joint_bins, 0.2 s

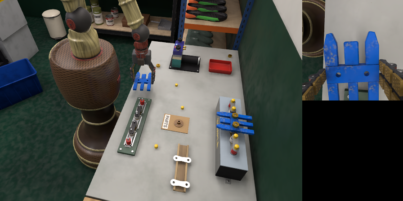R joints 16 -5 45 117 1 23 69, 377 -99 880, 1 0 -100, 100 7 1, 93. Torso joints 222. Base. Camera 562 -970 1623, -11 69 -72, 99 16 0

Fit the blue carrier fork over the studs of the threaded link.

140 128 124 125 128 134 87 162 128 128 128 128
